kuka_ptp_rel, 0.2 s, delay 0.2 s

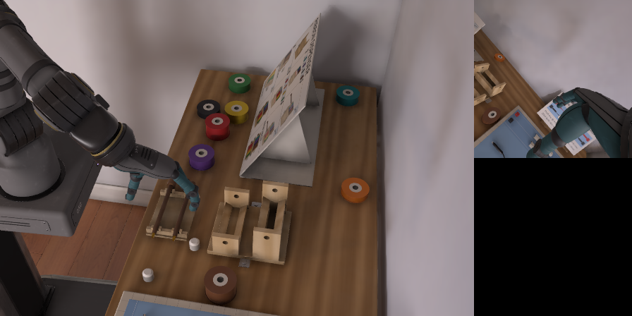R joints 33 6 -11 84 29 64 -51, 437 -244 397, 0 0 -100, 100 0 0, 81, tips 13 -10 103, 18 89 104, 3 90 105. Torso joints 574. Base. Camera 616 -776 1024, -8 71 -70, 99 12 0

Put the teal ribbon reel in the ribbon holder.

PTP_REL {A1 0.04, A2 -0.04, A3 -0.02, A4 0.03, A5 0.05, A6 0.03, A7 -0.07}
SET_base({forward 15.4, left 28.8, turn_left -0.36})
